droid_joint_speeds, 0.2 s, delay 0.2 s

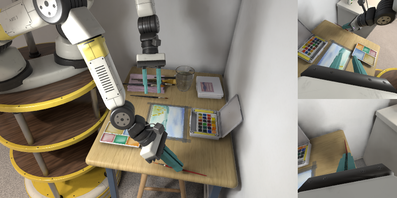R joints -39 67 -17 94 152 23 26, 699 232 29, 55 44 -71, 63 -78 0, 5. L joints 67 20 20 142 83 24 21, 431 315 150, 54 -30 -79, -49 -87 0, 40. Camera 1018 -107 665, -65 45 -61, 57 82 0

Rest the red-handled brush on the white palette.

[0.01, -0.14, 0.04, 0.05, -0.07, -0.09, 0.03, 1.00, 0.00, 0.00, 0.00, 0.00, 0.00, 0.00, 0.00, 0.64]
